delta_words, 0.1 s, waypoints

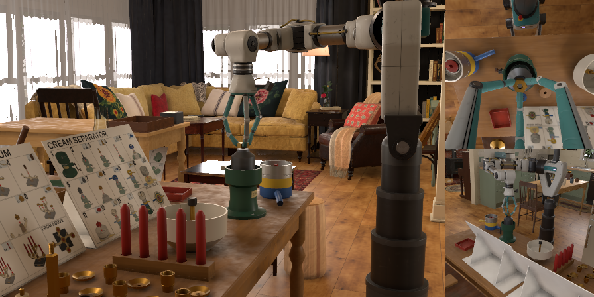R 60 239 1681, 0 100 0, -79 0 -62, 24, tips 0 -18 198, 17 9 199, -16 10 199. Base. Camera 457, 0 15 99, 100 1 0

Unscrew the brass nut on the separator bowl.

R right 0 ccw 1 close 14t500513496i482488493m519489493 B500500500
